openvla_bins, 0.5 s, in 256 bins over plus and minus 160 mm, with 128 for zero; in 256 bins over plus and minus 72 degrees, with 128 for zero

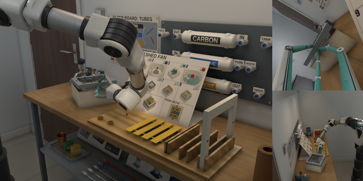R -183 -22 1331, -52 -22 82, 0 97 26, 16, tips 0 -25 199, 8 6 197, -5 6 197. Base. Camera 513, -1 -95 -32

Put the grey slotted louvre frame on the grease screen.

134 135 121 128 128 128 19 128 129 128 128 128 128 128 128 128 128 128 128
